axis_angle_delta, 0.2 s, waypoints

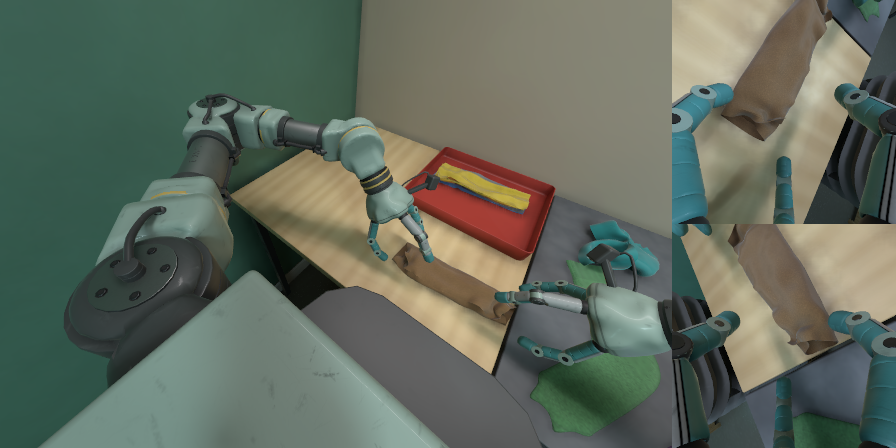R 398 -116 76, -2 63 -77, 38 -71 -59, 92, tips 0 -54 147, 47 27 147, -47 27 147. L 395 101 76, 0 -64 -77, -41 -70 58, 104, tips 0 60 147, 52 -30 147, -52 -30 147. Base. Camera 84 49 481, 49 41 -77, 64 -77 0

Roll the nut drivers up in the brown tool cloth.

right position: 0.2 0.5 0.4; rotation: 0.54 0.56 -0.63 3.3; gripper: 9.2; thumb: 0.0 0.0 0.0; index: 0.0 0.0 0.0; middle: -0.1 0.0 0.0
left position: 0.3 -0.6 0.4; rotation: -0.39 0.50 0.77 3.9; gripper: 10.4; thumb: 0.0 0.1 0.0; index: 0.0 0.0 0.0; middle: 0.0 0.0 0.0
base: 0.0 0.0 0.0
